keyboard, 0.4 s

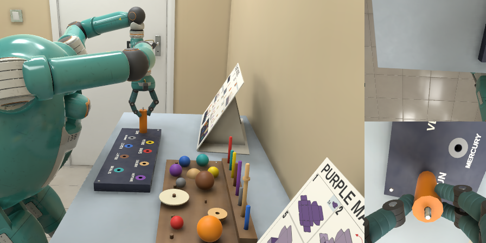R -138 405 1298, 0 100 0, -97 0 -26, 20, tips 0 -19 145, 12 18 146, -12 20 146. L -186 291 1503, 0 100 0, -1 0 -100, 126, tips 0 75 145, 12 -74 147, -12 -74 147. Base. Camera 508, 1 32 95, 100 -3 0

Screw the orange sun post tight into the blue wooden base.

R> a1 s1 e46 x15
